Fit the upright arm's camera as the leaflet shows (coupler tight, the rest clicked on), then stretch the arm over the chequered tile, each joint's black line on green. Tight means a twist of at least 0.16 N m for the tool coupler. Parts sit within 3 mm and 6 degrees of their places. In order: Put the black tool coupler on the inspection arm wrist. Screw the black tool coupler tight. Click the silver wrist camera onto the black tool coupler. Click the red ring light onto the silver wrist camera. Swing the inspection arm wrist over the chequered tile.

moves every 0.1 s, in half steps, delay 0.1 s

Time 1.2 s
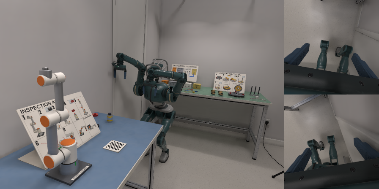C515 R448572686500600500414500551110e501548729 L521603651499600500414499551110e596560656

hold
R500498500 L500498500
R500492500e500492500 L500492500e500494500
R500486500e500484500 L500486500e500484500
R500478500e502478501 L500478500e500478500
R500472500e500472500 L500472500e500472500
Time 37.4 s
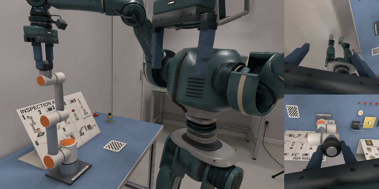C515 R418520405500600500485500401044e492468418 L517511336499600500445499583110e586473308

R500504500500614500500e501502498
R500504500500616500500e501502498
R500504500500616500500e503500499
R500504500500616500500e503502499
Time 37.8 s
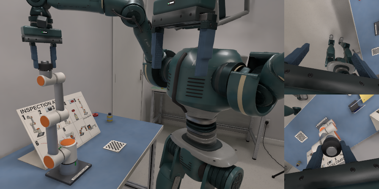C515 R418520405500600500421500439044e492468418 L517511336499600500445499583110e586473308

R500504500499616502500e502500501
R500504500499616502500e503500499
R500504500499616502500e501500498
R500504500499616502500e501500498
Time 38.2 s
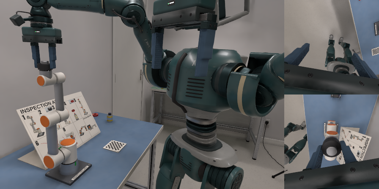C515 R418520405500600500402500518044e492468418 L517511336499600500445499583110e586473308

R500504500500616500500e501500498
R498506499500616500500e501500498
R498506499500616500500e501500498
R498506499500616500500e502500501
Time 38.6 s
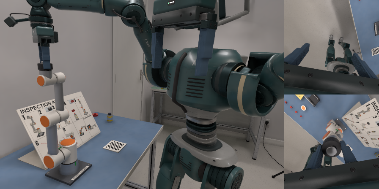C515 R418520405500600500447500585044e492468418 L517511336499600500445499583110e586473308

R498506499500616500500e502500501
R499506502500616500500e502502501
R499506502500616500500e501502498
R499506502500616500500e501502498
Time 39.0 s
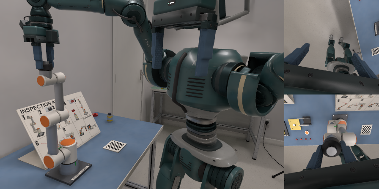C515 R418520404500600500527500596044e492468418 L517511336499600500445499583110e586473308

R499506502500616500500e501500498
R499506502500616500500e501500498
R499506502500616500500e501500498
R499506502500616500500e500502500
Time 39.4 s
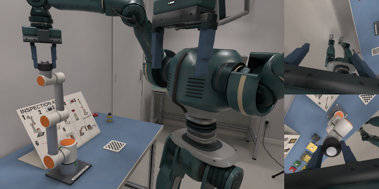C515 R418520404500600500590500545044e492468418 L517511336499600500445499583110e586473308

R499506502500616500500e501502498
R499506502500616500500e500500500
R499506502500616500500e501500498
R499506502500616500500e501502498
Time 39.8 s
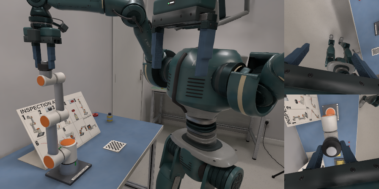C515 R418520404500600500593500464044e492468418 L517511336499600501445499583110e586473308

R499506502500616500500e501502498
R499506502500596500500e499500502
R500506500500552500500
hold
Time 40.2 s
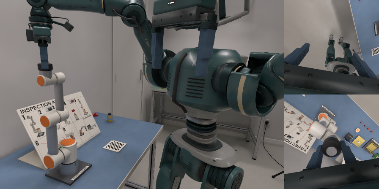C515 R418520404500600500541500409044e492468418 L517511336499600500445499583110e586473308

hold
R500506500501502498510
R500506500501500498509
R500502500500500500500
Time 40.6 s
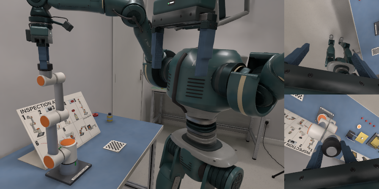C515 R418521404500600500534500406048e492468418 L517511336499600500445499583110e586473309

hold
R500498500500496500500
R500500500500458500500
R500502500500414500500e501500498
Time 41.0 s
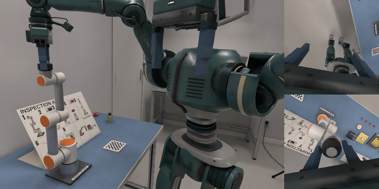C515 R418521404500600500535500406053e492468418 L517511336499600500445499583110e586473309

R500500500500392500500
R500500500500386500500e500500500
R500498500500386500500
R500500500500386500500e501502498
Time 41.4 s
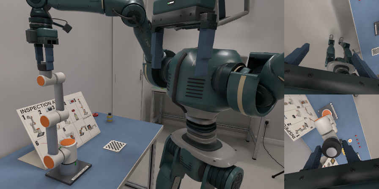C515 R418521405500600500587500451053e492468418 L517511336499600500445499583110e586473309

R500500500500386500500
R500500500500384500500e499502497
R500498500500384500500
R500500500502386501500e499500497
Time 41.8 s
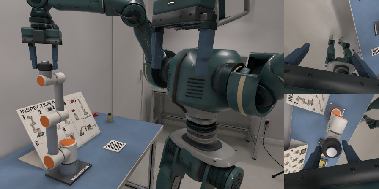C515 R418521405500600500595500532053e492468418 L517511336499600500445499583110e586473309

R500500500502386501500e499502497
R500500500501386498500e498504495
R500500500501386498500
R500500500500386500500e500500500
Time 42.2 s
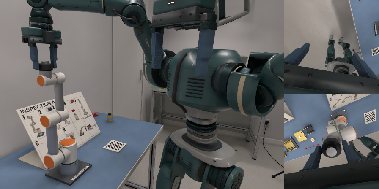C515 R418521405500600500540500592053e492468418 L517511336499600500445499583110e586473308

R500500500500386500500
R500500500502386501500e501502498
R500498500500386500500e500502496
R500500500501386498500
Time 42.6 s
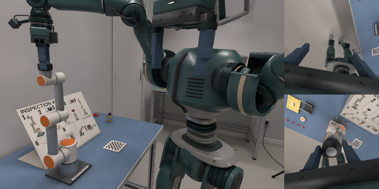C515 R418521405500600500459500591053e492468418 L517511336499600500445499583110e586473308

R500500500500384500500e499500502
R499500502500384500500
R500500500502386501500e502502496
R500498500502386501500
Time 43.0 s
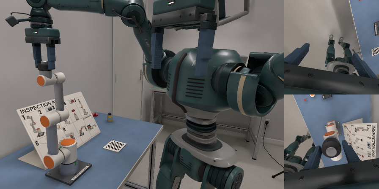C515 R418521405500600500405500531053e492468418 L517511336499600500445499583110e586473308

R501500498500386500500e502502496
R500498500500392500500
R500500500500428500500e500504496
R500500500500470500500
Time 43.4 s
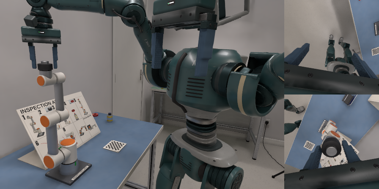C515 R418521404500600500412500452053e492468418 L517511336499600500445499583110e586473308

hold
hold
R500500500500502500484
hold
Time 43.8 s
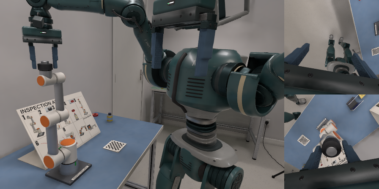C515 R418521404500600500420500440053e492468417 L517511336499600500445499583110e586473308

R500500500500500500500
hold
R500500500500504500500
R500500500500542500500e499498502
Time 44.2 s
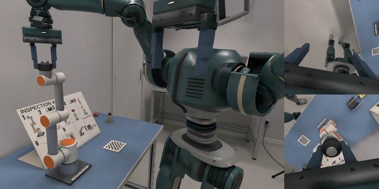C515 R418521404500600500419500441045e492468417 L517511336499600500445499583110e586473308

R500500500500586500504e499498502
R500500500500608500500e500500500
R500500500500614500500e500500500
R500500500500616500500e499500502
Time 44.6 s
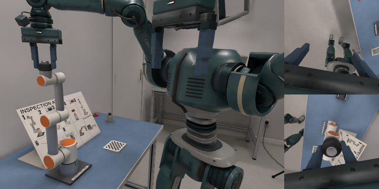C515 R418521404500600500400500497045e492468418 L517511336499600500445499583110e586473308

R500500500500614500500e500500500
R500500500500614500500e500500500
R500500500500614500500e500500500
R500500500500614500500e500500500
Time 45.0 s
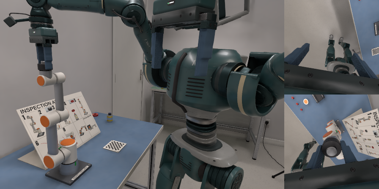C515 R418521404500600500431500572045e492468418 L517511336499600500445499583110e586473308

R500500500500616500500e500500500
R500500500500616500500e500500500
R500500500500614500500e499500502
R500500500500614500500e500500500
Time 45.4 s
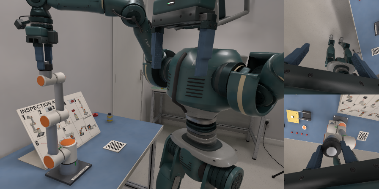C515 R418521404500600500508500600045e492468418 L517511336499600500445499583110e586473308

R499500502500614500500e500502500
R499500502500616500500e500500500
R499500502500616500500e500500500
R500500500500614500500e500500500
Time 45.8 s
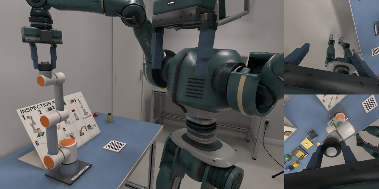C515 R418521404500600500579500561045e492468418 L517511336499600501445499583110e586473308

R500500500500614500500e500502500
R500500500500614500500e500500500
R499500502500614500500e500500500
R499500502500614500500e500500500
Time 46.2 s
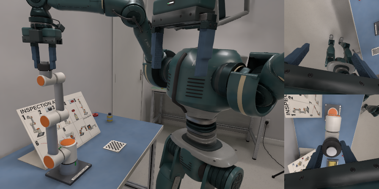C515 R418521404500600500599500483045e492468418 L517511336499600500445499583110e586473308

R499500502500616500500e499500502
R500500500500616500500e500500500
R500500500500610500500e500500500
R500500500500572500500
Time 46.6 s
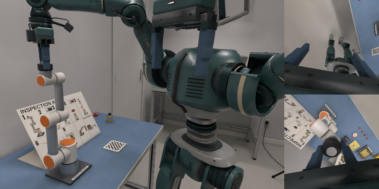C515 R418521404500600500554500416045e492468418 L517511336499600500445499583110e586473308

R500500500500530500500
hold
hold
R500500500500498500510
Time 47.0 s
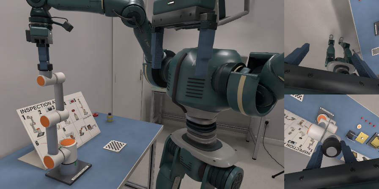C515 R418521404500600500533500406045e492469417 L517511336499600500445499583110e586473308

R500500500500500500508
R500500500500500500500
hold
R500500500500494500500
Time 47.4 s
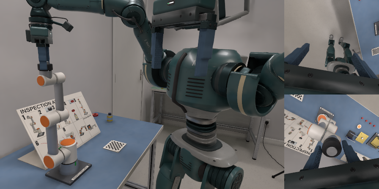C515 R418521405500600500533500406053e492469417 L517511336499600500445499583110e586473308

R500500500500458500500
R500500500500416500500
R500500500500392500500e498498504
R499500502500386500500
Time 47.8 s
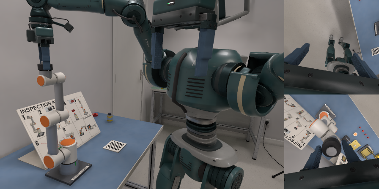C515 R418521404500600500568500426053e492468418 L517511336499600500445499583110e586473308

R500500500502384501500e499502497
R500500500502384501500
R500502500501386498500e500504496
R500500500501386498500
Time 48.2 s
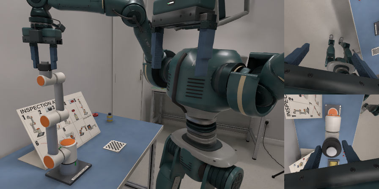C515 R418521404500600500600500502053e492468418 L517511336499600500445499583110e586473309

R500500500500386500500e499502497
R500498500500386500500
R500500500500386500500e500500500
R500500500500386500500
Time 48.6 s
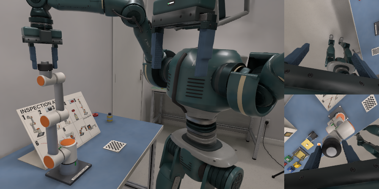C515 R418521404500600500566500575053e492468418 L517511336499600500445499583110e586473308

R500502500500386500500e499502497
R500500500502386501500
R500500500502386501500e499502497
R500498500501386498500
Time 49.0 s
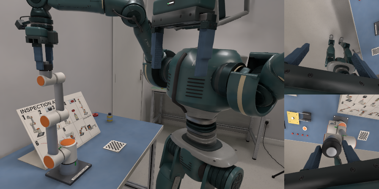C515 R418521404500600500489500599053e492468418 L517511336499600500445499583110e586473308

R500500500501384498500e498502499
R500500500500384500500e502502495
R500502500500386500500
R500500500502386501500e501502498
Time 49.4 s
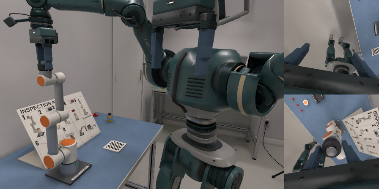C515 R418521404500600500419500559053e492468418 L517511336499600500445499583110e586473308

R500500500500386500500
R500500500500390500500e501502498
R500498500500428500500
R500500500500470500500
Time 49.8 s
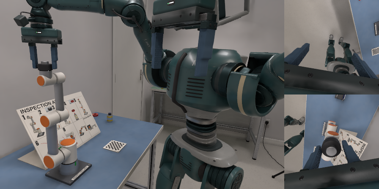C515 R418521405500600500401500484053e492468418 L517511336499600500445499583110e586473308

R500500500
hold
R500500500502502501485
hold
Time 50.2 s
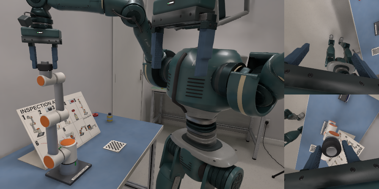C515 R418521405500600500402500478052e492468418 L517511336499600500445499583110e586473308

R500500500500500500500
hold
R500500500500506500500
R500500500500542500500e500500500
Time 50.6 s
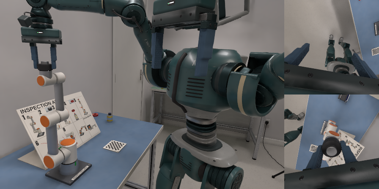C515 R418521405500600500402500479044e492468418 L517511336499600500445499583110e586473308

R500500500500584500500e499498502
R500500500500608500500e500500500
R500500500500614500500e500500500
R500500500500616500500e500500500
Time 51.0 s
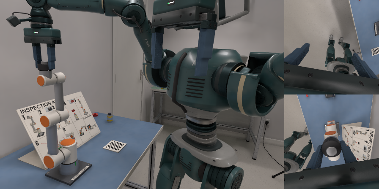C515 R418521405500600500408500538044e492468418 L517511336499600500445499583110e586473308

R500500500499614502500e500500500
R498500499499614502500e500500500
R498502499500614500500e500500500
R498502499500614500500e500500500
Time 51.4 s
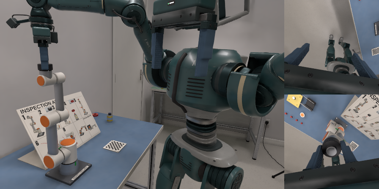C515 R418521405500600500466500594044e492468418 L517511336499600500445499583110e586473308

R498502499500616500500e500502500
R499502502500616500500e500502500
R499502502500614500500e500500500
R499502502500614500500e501500498
